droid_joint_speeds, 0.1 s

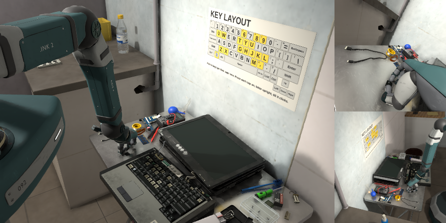R joints -75 83 87 -30 19, 179 552 -4, -17 11 -98, 49 87 1, 6, tips 18 31 106, 18 60 108, 6 44 72. Torso joints 753. Base. Camera 387 -313 695, -4 86 -51, 100 5 0

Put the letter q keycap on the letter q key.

[0.00, -0.12, 0.12, -0.01, 0.00, 0.96, 0.000, 0.000, 0.000, 0.000, 0.000, 0.000, 0.000, 0.000, 0.000, 0.000, 0.000, 0.000, 0.00]
